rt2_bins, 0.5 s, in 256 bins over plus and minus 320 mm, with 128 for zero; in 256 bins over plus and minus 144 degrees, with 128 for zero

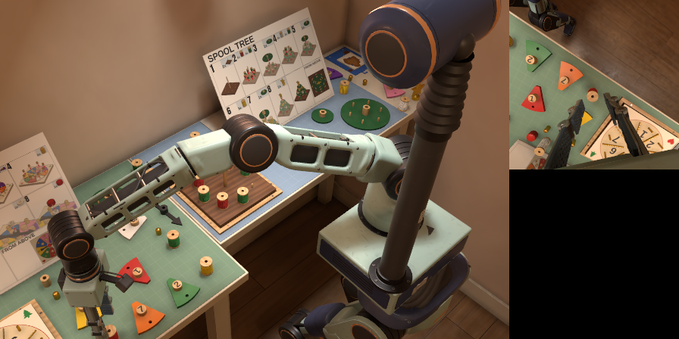R 261 629 93, -1 -1 -100, -76 65 0, 46. Base. Camera -401 780 1125, 54 -46 -70, -65 -76 0

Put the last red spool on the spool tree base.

0 128 127 115 128 128 128 169 128 128 128
